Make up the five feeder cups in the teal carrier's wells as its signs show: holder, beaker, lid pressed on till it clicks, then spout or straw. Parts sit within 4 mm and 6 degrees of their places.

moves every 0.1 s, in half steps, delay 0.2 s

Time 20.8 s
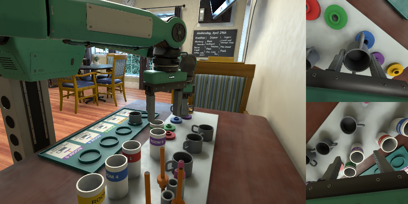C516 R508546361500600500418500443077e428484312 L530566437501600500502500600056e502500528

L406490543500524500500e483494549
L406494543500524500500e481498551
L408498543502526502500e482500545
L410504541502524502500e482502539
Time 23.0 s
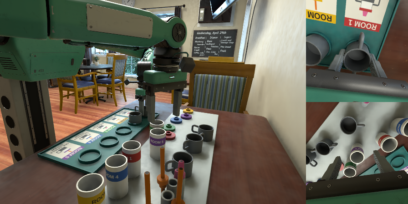C516 R508546361500600500418500443077e428484312 L491576455500600500540500592056e494504547

L498498500
hold
L498486500
L498462500
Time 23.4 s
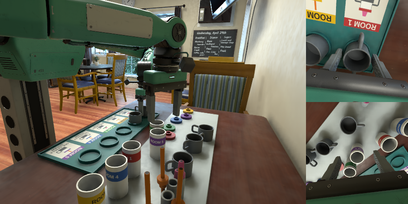C516 R508546361500600500418500443077e428484312 L491576455500600500540500592071e494504547

L502448494
L511446487
L530456470
L553470449502502500500e529486447
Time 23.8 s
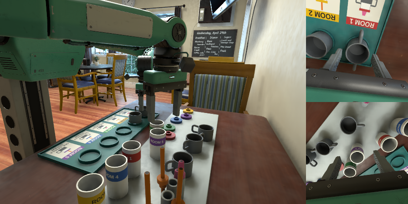C516 R508546361500600500418500443077e428484312 L492567454500600500539500592071e495500547

L566482435500502500506e532488430
L570488430500502500500
L572490430
L572490432
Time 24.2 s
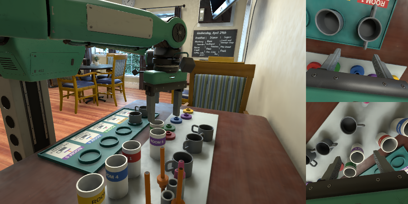C516 R508546361500600500418500443077e428484313 L506563441500600501541500591077e501498534

L572492432500502498500
L572494432
L572496430498502498500e515494417
L572498430498502498500
